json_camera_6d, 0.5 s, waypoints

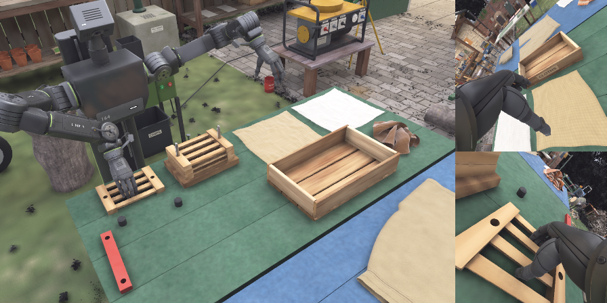R -333 124 1271, 6 79 60, 53 48 -69, 61, tips 13 2 104, 18 76 105, 3 76 105, -10 77 102, -23 77 91. L 146 -271 1351, 6 80 60, -75 -36 56, 81, tips 13 10 103, 18 -89 104, 3 -90 105, -11 -90 102, -24 -88 86. Base. Camera 858, -6 -80 -60
{"right": {"position": [-0.333, 0.124, 1.271], "rotation": [0.843, -0.366, 0.394, 0.534, 0.485, -0.692], "gripper": 0.061, "thumb": [0.013, 0.002, 0.104], "index": [0.018, 0.076, 0.105], "middle": [0.003, 0.076, 0.105], "ring": [-0.010, 0.077, 0.102], "little": [-0.023, 0.077, 0.091]}, "left": {"position": [0.146, -0.271, 1.351], "rotation": [-0.662, 0.479, -0.576, -0.747, -0.363, 0.557], "gripper": 0.081, "thumb": [0.013, 0.010, 0.103], "index": [0.018, -0.089, 0.104], "middle": [0.003, -0.090, 0.105], "ring": [-0.011, -0.090, 0.102], "little": [-0.024, -0.088, 0.086]}, "base": [0.000, 0.000, 0.000]}

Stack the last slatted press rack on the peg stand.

{"right": {"position": [-0.333, 0.124, 1.272], "rotation": [0.843, -0.366, 0.394, 0.534, 0.485, -0.693], "gripper": 0.036, "thumb": [0.015, 0.035, 0.099], "index": [0.018, 0.059, 0.104], "middle": [0.003, 0.066, 0.104], "ring": [-0.010, 0.068, 0.102], "little": [-0.023, 0.070, 0.092]}, "left": {"position": [0.145, -0.271, 1.351], "rotation": [-0.662, 0.478, -0.577, -0.747, -0.364, 0.556], "gripper": 0.081, "thumb": [0.013, 0.010, 0.103], "index": [0.018, -0.089, 0.104], "middle": [0.003, -0.090, 0.105], "ring": [-0.011, -0.090, 0.102], "little": [-0.024, -0.088, 0.086]}, "base": [0.000, 0.000, 0.000]}
